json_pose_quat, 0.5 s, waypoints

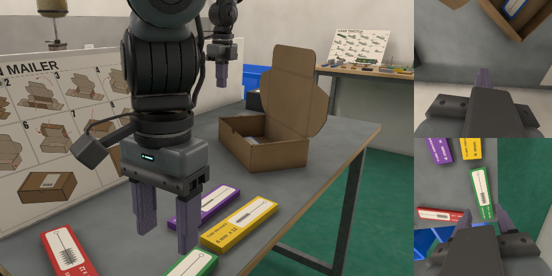R 238 -489 850, 0 0 -100, 79 -61 0, 56. L 378 213 902, 0 0 -100, -74 -67 0, 0. Base. Camera 263 -841 1099, 6 94 -34, 100 -6 1
{"right": {"position": [0.238, -0.489, 0.850], "rotation": [0.002, 0.898, 0.440, 0.000], "gripper": 0.056}, "left": {"position": [0.378, 0.213, 0.902], "rotation": [0.001, -0.914, 0.406, 0.000], "gripper": 0.000}, "base": [0.000, 0.000, 0.000]}

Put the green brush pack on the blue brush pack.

{"right": {"position": [0.240, -0.491, 0.777], "rotation": [0.002, 0.893, 0.450, 0.000]}, "left": {"position": [0.379, 0.213, 0.902]}}
